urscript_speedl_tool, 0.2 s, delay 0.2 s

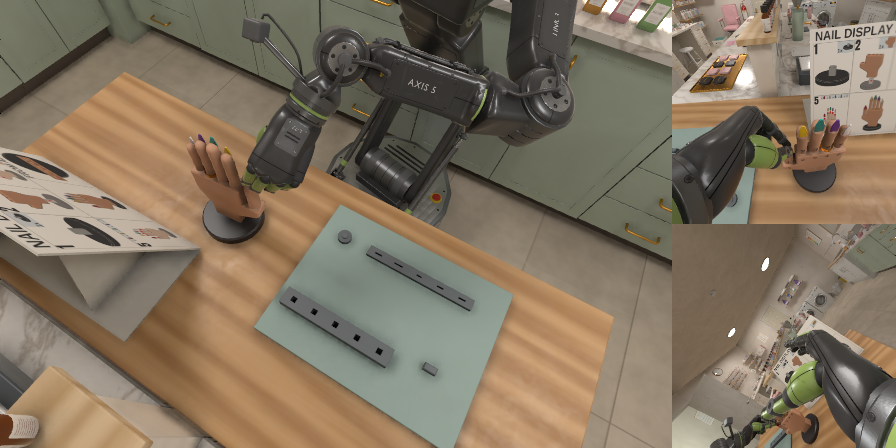R -348 301 733, 45 -17 -88, -89 -5 -45, 96, tips 15 -12 123, 21 106 124, 4 106 125, -13 107 122, -28 104 102. L -125 477 345, -49 86 14, 25 -1 97, 0, tips 15 -43 124, 16 -53 125, 6 -44 64, -10 -41 57, -21 -41 52. Base. Camera 643, 1 87 48, 100 -1 0

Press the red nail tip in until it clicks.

speedl(in_tool([-0.002, 0.003, 0.001, 0.00, 0.00, 0.00]), a=5) # right
rq_move(0) # right
set_thumb([0.000, 0.000, 0.000]) # right
set_index([0.000, 0.000, 0.000]) # right
set_middle([0.000, 0.000, 0.000]) # right
set_ring([0.000, 0.000, 0.000]) # right
set_little([0.000, 0.000, 0.000]) # right
speedl(in_tool([0.022, 0.007, -0.040, 0.00, 0.00, 0.00]), a=5) # left
rq_move(255) # left
set_thumb([0.000, 0.000, 0.000]) # left
set_index([0.000, 0.000, 0.000]) # left
set_middle([0.000, 0.000, 0.000]) # left
set_ring([0.000, -0.005, -0.005]) # left
set_little([0.000, 0.000, 0.000]) # left
set_base([0.000, 0.000, 0.00])
